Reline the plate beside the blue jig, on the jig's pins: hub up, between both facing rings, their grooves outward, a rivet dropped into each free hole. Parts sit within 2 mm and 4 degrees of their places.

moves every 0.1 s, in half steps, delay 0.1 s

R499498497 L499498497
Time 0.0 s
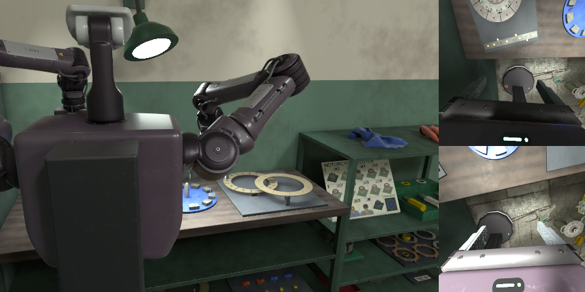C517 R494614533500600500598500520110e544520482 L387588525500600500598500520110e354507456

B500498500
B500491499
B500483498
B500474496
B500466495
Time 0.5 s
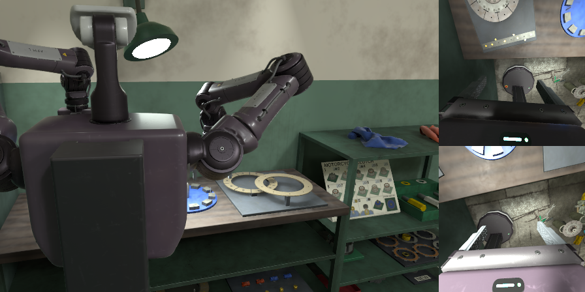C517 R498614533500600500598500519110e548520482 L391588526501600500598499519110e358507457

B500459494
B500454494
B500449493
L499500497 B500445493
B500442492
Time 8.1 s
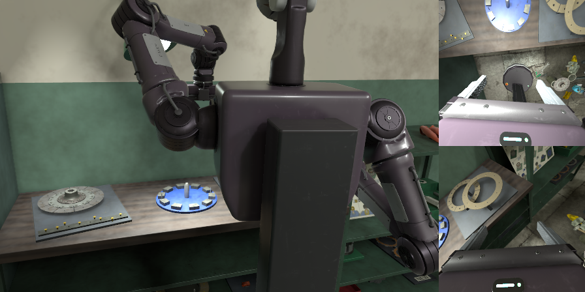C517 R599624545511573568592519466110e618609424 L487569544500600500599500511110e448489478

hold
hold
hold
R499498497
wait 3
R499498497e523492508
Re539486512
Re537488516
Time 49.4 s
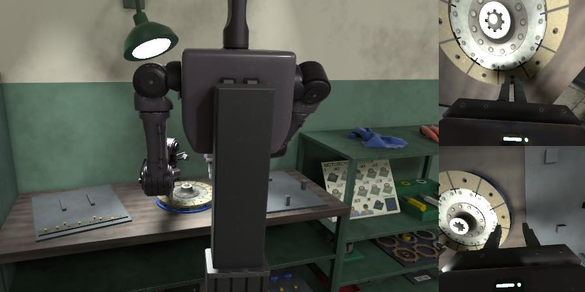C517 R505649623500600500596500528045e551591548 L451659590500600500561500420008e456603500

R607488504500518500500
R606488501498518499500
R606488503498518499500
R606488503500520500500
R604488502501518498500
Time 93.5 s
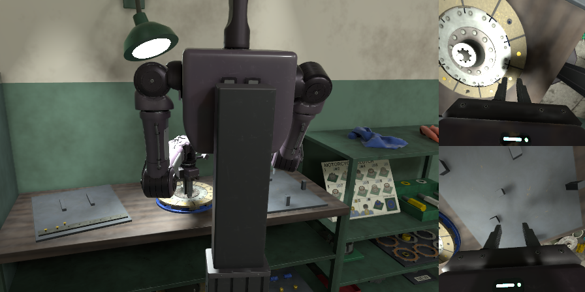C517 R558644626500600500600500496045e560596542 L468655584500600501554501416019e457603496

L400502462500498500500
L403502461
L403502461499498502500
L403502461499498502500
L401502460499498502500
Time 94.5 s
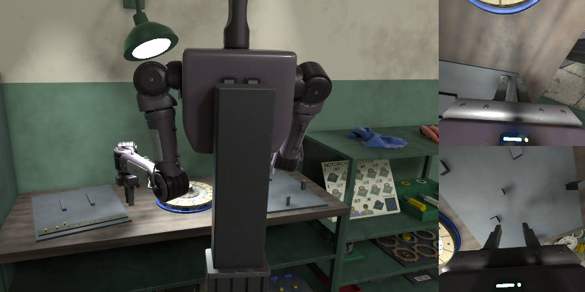C517 R558644626500600500600500496045e560596542 L413656564501600501557500418019e466602492

L402500463
L401502460499498502500
L401500460
L403500461502498501500
L406502463502498501500
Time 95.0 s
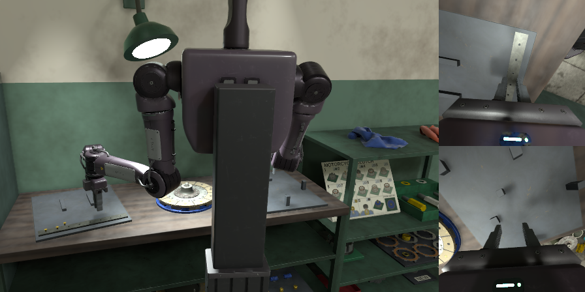C517 R558643626500600500600500496045e560596542 L384657552501600501559500419019e456603503

L410502465499496502500
L418504467
L429508471
L449514477
L465516485
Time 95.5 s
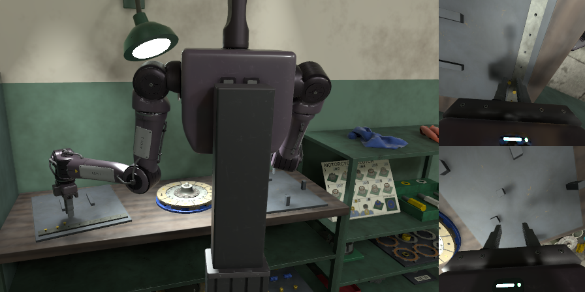C517 R557643626500600500600500496045e560596542 L364659545501600500560500420019e443602505

L482516490
L496514495
L503508499
hold
hold
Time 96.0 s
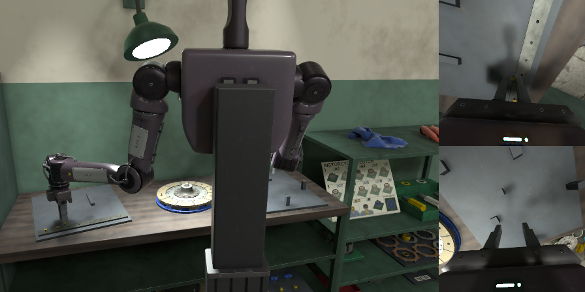C517 R558644626500600500600500496045e560596542 L360663544500600500560500420019e438601504

L502498496
hold
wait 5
L504496500
hold
hold
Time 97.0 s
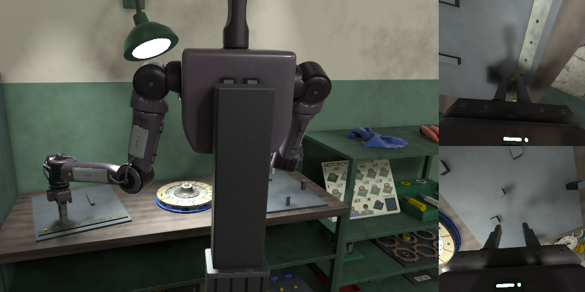C517 R558643626500600500600500496045e560596542 L360663543500600500560500420019e438601504

hold
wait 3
L503508499
L504516497
L502520496
L501518498
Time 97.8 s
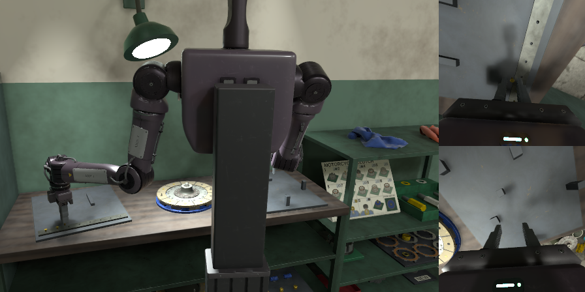C517 R558643626500600500600500496045e560596542 L360665543500600500560500420019e438601502

L503510499
hold
hold
L504498497500498500481
hold
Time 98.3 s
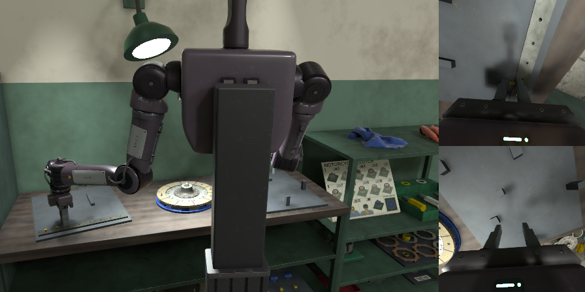C517 R558643626500600500600500496045e560596542 L361667544500600500560500420019e437601502

hold
L501498498
hold
hold
L501496498
L501484498
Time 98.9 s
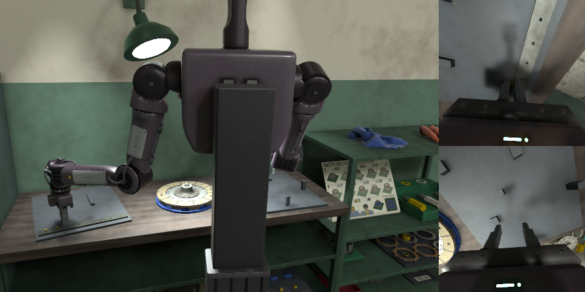C517 R558643626500600500600500496045e560596542 L361668543500600500561500421008e437601502

L503470499
L511458506
L521448516
L540454535
L562470554
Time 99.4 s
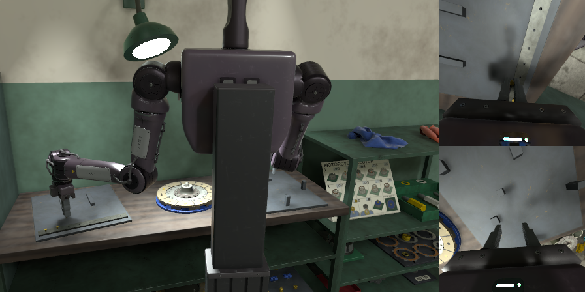C517 R558643626500600500600500496045e560596542 L363658546500600500561500421008e441602505

L576484566
L580492571
L580496571
L580498571
L580498571
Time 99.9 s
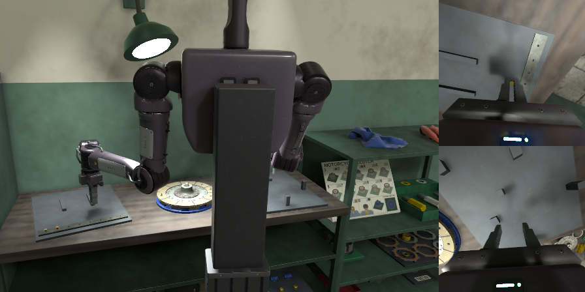C517 R558643626500600500600500496045e560596542 L384655565500600500561500421008e450603507

L580498571
L580498571
L580498571
L579496572
L579496572
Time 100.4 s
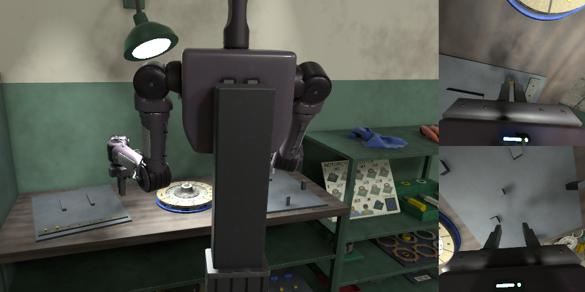C517 R558644626500600500600500496045e560596542 L408655587500600500561500421008e451602509

L580498571
L580498571
L580496571
L580496571
L578498570
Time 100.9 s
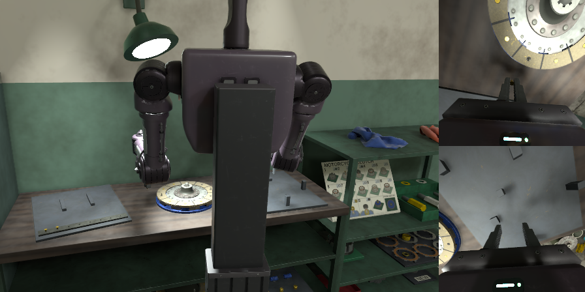C517 R558644626500600500600500496045e560596542 L428655606500600500561500421008e450601517

L577496572
L579496572
L580496571
L577498567
L574498565
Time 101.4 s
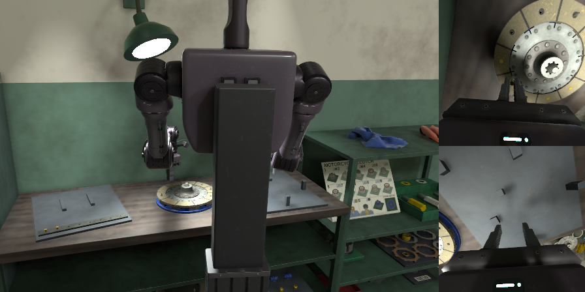C517 R558644626500600500600500496045e560596542 L449655626500600499561500421008e451594534

L566502559
L558506552
L545510538
L531514526
L515516510
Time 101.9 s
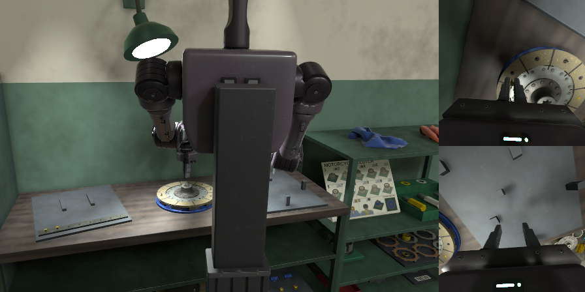C517 R558644626500600500600500496045e560596541 L465657641500600499561500421008e456581551

L504512500
L498506495
L498500495
hold
hold
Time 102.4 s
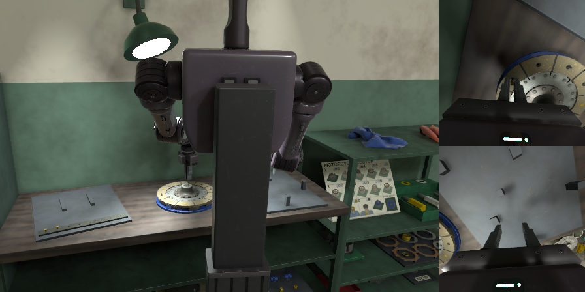C517 R558644626500600500600500496045e560596541 L466660642500600500561500421008e457577555

hold
hold
L498496492
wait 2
L498496495
hold
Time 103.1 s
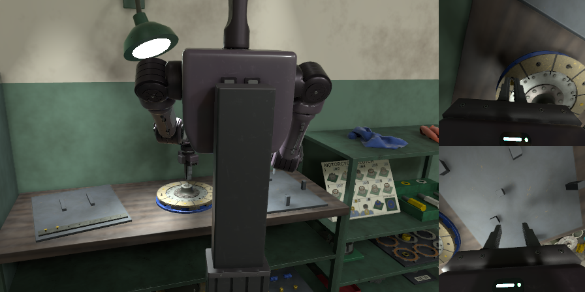C517 R558644626500600500600500496045e560596541 L466660641500600500561500421008e457578554

hold
hold
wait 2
L500504496
L500512496
L500514496502502501500
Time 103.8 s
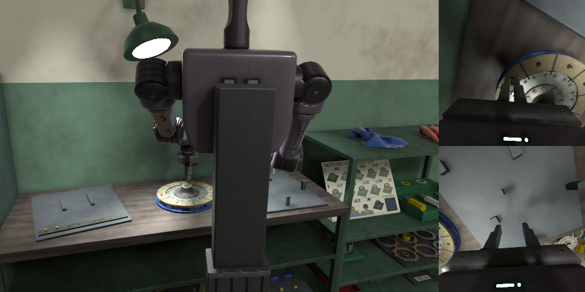C517 R558644626500600500600500496045e560596541 L466661641500600500561500421008e457578555

L498514495502500501511
hold
L498500495500500500500
L498496495
hold
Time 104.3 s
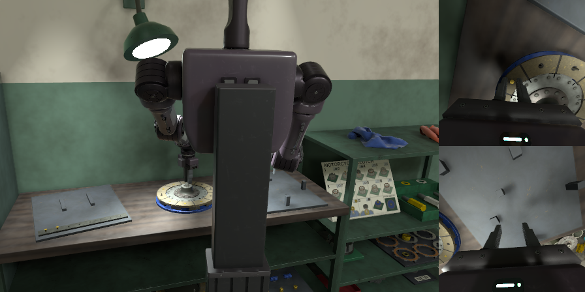C517 R558644626500600500600500496045e560596541 L466664641500600500560500420019e458576556

L499484493
L496470491
L482460479
L466458461
L445470443
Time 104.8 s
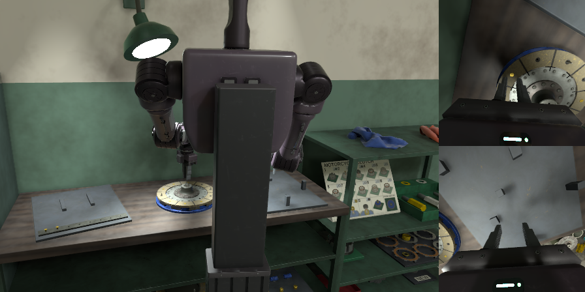C517 R558644626500600500600500496045e560596541 L463657639500600500560501420019e456581551

L428486427
L420496420
L419500419
L418502421
L421502423
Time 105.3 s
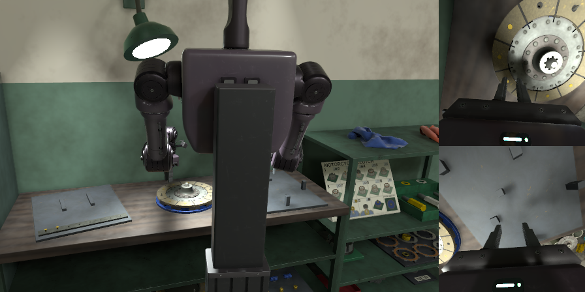C517 R558644626500600500600500496045e560596541 L443654619500600501560501420019e451596531

L421502423
L422502421
L422502421
L421502423
L421502423
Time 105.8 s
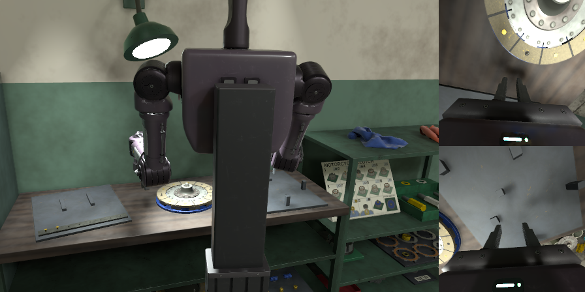C517 R558644626500600500600500496045e560596542 L421655598500600501560501420019e451601515

L424500422
L424500422
L423502424
L421502423
L421500423
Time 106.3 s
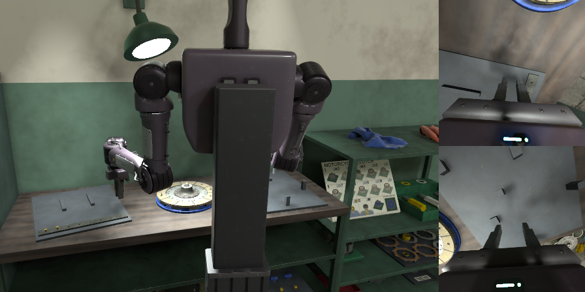C517 R558644626500600500600500496045e560596542 L398656575500600500560500420019e453603506

L424500422
L424500422
L423500424
L423500424
L423500424
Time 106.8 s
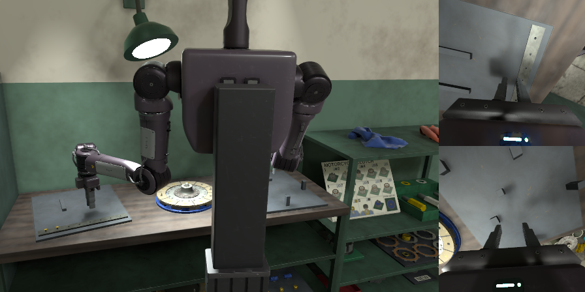C517 R558643626500600500600500496045e560596542 L378656556500600501560500420019e451603506

L426502426
L433504434
L443508442
L456514456
L468516467e479498484
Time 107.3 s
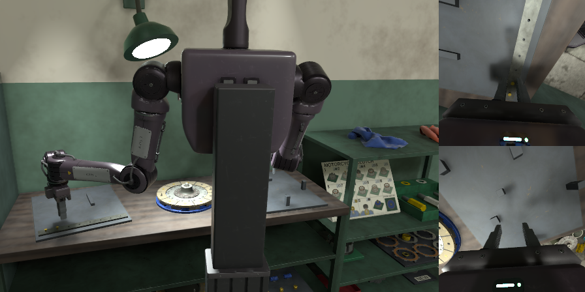C517 R557643626500600500600500496045e560596542 L360659538500600501560500420019e441602505

L485516481
L499514493
L503508499
L503502499
hold
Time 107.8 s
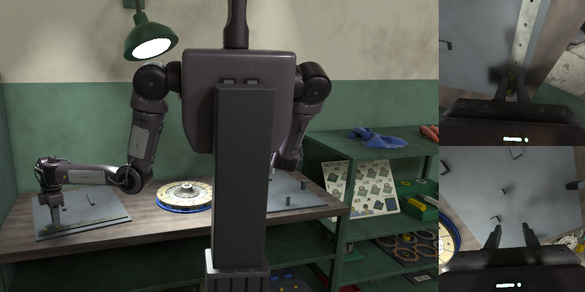C517 R558643626500600500600500496045e560596542 L356663535500600500560500420019e438601502

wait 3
L502498501
L504498502
L504498502
hold
hold
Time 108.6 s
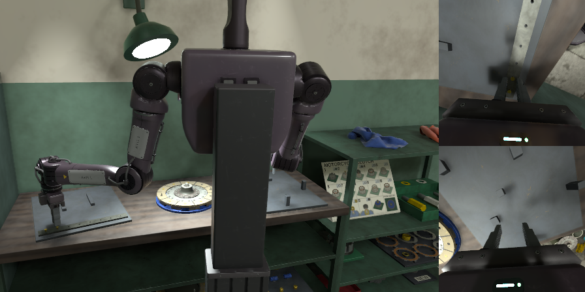C517 R558643626500600500600500496045e560596542 L357663536500600500560500420019e438601502

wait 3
L504506497
L504516497
L502520496
L502518496
L502510496
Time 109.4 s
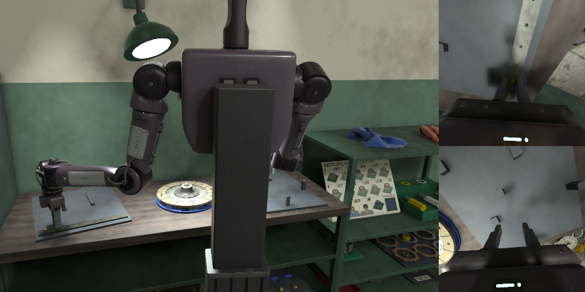C517 R558643626500600500600500496045e560596542 L357666536500600500560500420019e437601501

hold
hold
L503498499500500500481
L503498499
hold
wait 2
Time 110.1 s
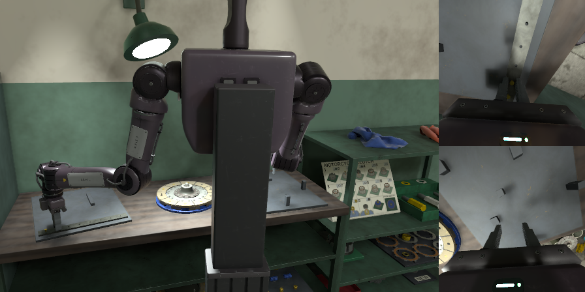C517 R558643626500600500600500496045e560596542 L357668536500600500560500420009e437601500

hold
L501496498
L501484498
L503472499
L511458504
L525450509
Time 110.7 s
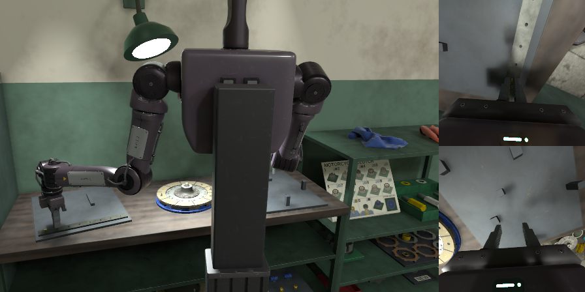C517 R558643626500600500600500496045e560596542 L357665536500600500560500420008e438601502

L549456522
L575468534500502500500
L589482541
L594492544
L595498547501502498500
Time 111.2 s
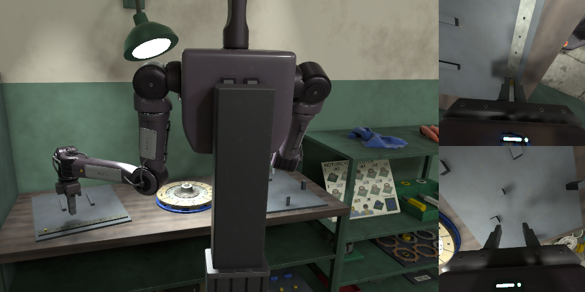C517 R558644626500600500600500496045e560596542 L372655543499600500560501420008e451603505

L595498547
L596500545
L598500546500502500500
L596498545
L595498547501502498500
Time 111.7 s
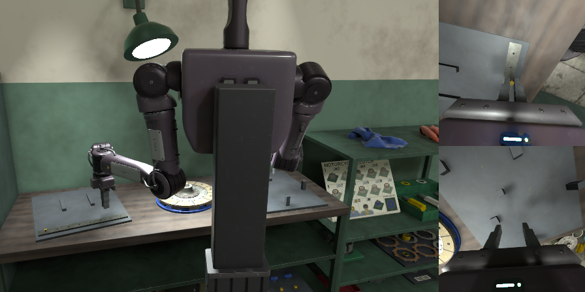C517 R558644626500600500600500496045e560596542 L398655557499600500559500419008e464603498

L595498547501502498500
L595498547
L593498546501502498500
L593498546
L596500545500502500500
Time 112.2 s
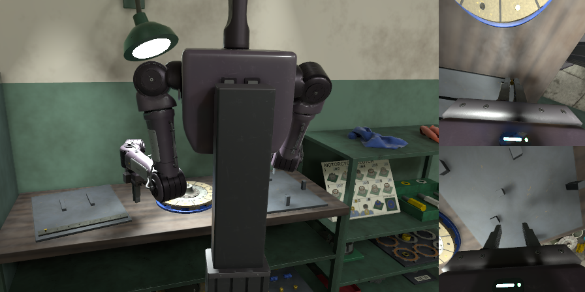C517 R558644626500600500600500496045e560596542 L427654571500600500557500418008e464603491

L594500544500502500500
L595498547
L595496547501502498500
L595498547
L595498547501502498500
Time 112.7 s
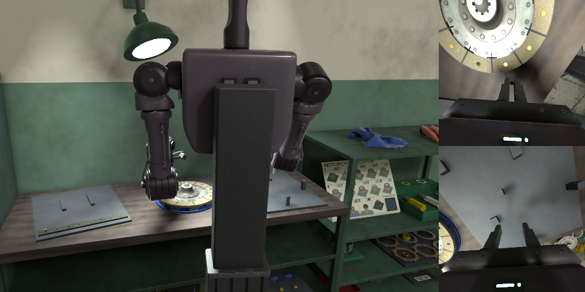C517 R558644626500600500600500496045e560596542 L453654584500600500556500417008e459603497

L593498546
L593496546500502500500
L592498545
L586500542501502498500
L579502538503502499500
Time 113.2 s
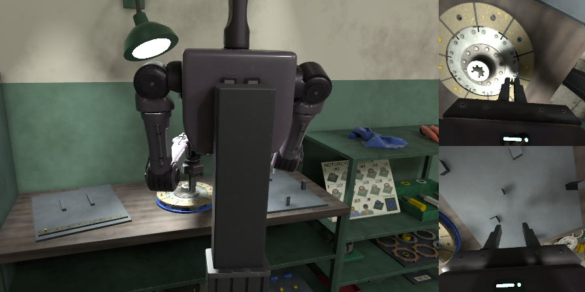C517 R558644626500600500600500496045e560596542 L477655596499600499555500416008e459603509

L570504534503502499500
L553512524
L535518515
L517518507
L504514500
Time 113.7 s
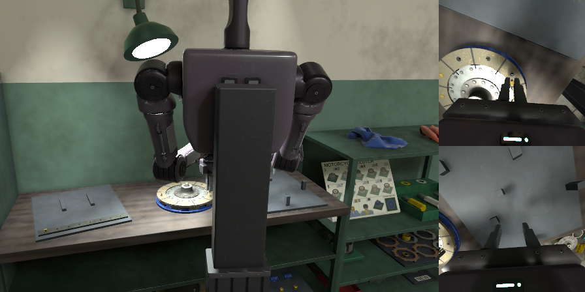C517 R558644626500600500600500496045e560596542 L494658605500600500554500416008e462600521

L499508497
hold
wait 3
L496498498
L495498497
hold
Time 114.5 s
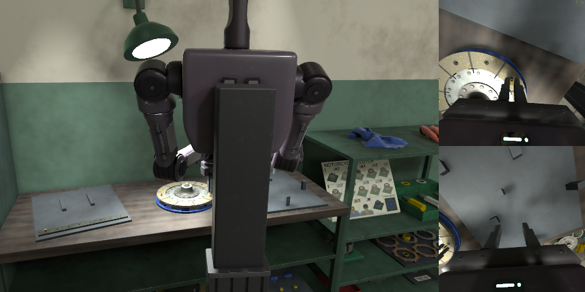C517 R558644626500600500600500496045e560596542 L494660605500600501554501416008e462600521

hold
hold
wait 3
L499506497
L499514497
L498518499
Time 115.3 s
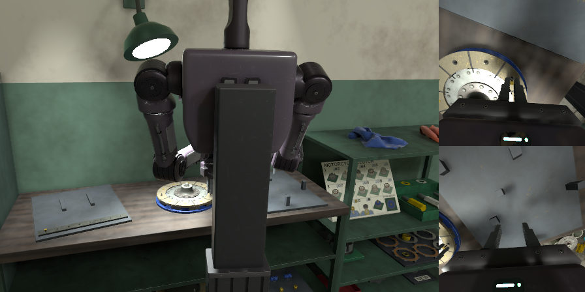C517 R558644626500600500600500496045e560596542 L494661605500600501554500416008e461600521

L498516499498500499511
hold
hold
hold
hold
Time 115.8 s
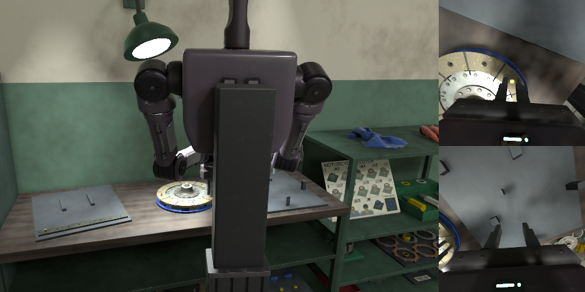C517 R558644626500600500600500496045e560596542 L494664605500600500554499416019e461599522

L499500497
L499498497
L499486497
L496472495
L477462488
L456460476
